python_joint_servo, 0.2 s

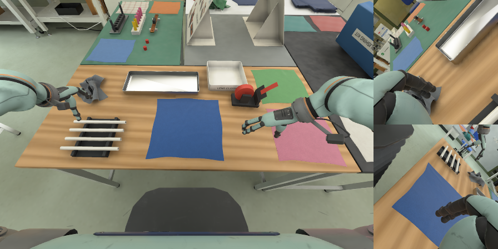R joints 21 84 -16 132 124 -71 -16, 338 -237 952, 0 0 -100, 17 98 0, 81, tips 13 -10 103, 18 89 104, 3 90 105. L joints 18 91 -16 123 79 -66 65, 449 375 946, -1 0 -100, -100 0 1, 81, tips 13 10 103, 18 -89 104, 3 -90 105. Torso joints 240. Base. Head 0 52. Camera 133 0 1349, 51 0 -86, 0 -100 0
right.servo_j([0.370, 1.465, -0.272, 2.302, 2.166, -1.239, -0.280])
right.gripper.move(0.081)
right.move_thumb(0.013, -0.010, 0.103)
right.move_index(0.018, 0.089, 0.104)
right.move_middle(0.003, 0.090, 0.105)
left.servo_j([0.306, 1.596, -0.282, 2.142, 1.381, -1.145, 1.135])
left.gripper.move(0.081)
left.move_thumb(0.013, 0.010, 0.103)
left.move_index(0.018, -0.089, 0.104)
left.move_middle(0.003, -0.090, 0.105)
torso.move(0.240)
base.move(0.000, 0.000, 0.000)
head.move(-0.001, 0.900)

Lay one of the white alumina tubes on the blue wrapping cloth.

left.servo_j([0.304, 1.592, -0.284, 2.141, 1.376, -1.144, 1.134])
left.move_thumb(0.013, 0.007, 0.104)
left.move_index(0.018, -0.086, 0.105)
left.move_middle(0.003, -0.087, 0.105)
